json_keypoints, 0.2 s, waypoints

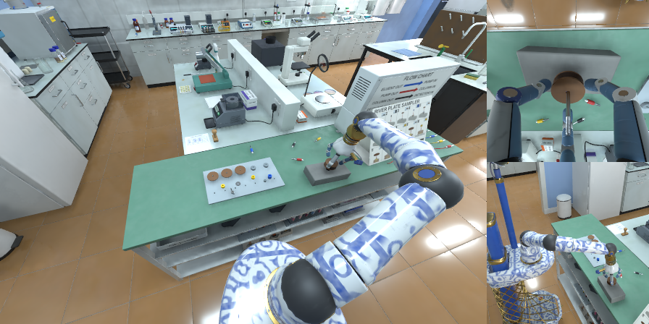R 546 -340 113, 15 2 -99, 33 94 7, 59, tips 0 -38 147, 33 19 146, -33 18 146. Base. Camera 19 143 732, 67 -7 -74, -10 -99 0
{"arm": {"points": [527.6, -342.9, 231.1, 533.0, -377.5, 109.7, 559.3, -302.8, 115.5], "thumb": [0.0, -37.7, 146.6], "index": [33.0, 18.9, 146.3], "middle": [-32.6, 18.4, 146.2]}, "base": [0.0, 0.0, 0.000]}

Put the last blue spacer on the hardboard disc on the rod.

{"arm": {"points": [527.7, -343.0, 237.9, 532.1, -380.2, 116.2, 560.2, -300.3, 122.5], "thumb": [0.0, -40.6, 146.6], "index": [35.5, 20.2, 146.3], "middle": [-35.1, 19.6, 146.2]}, "base": [0.0, 0.2, 0.000]}
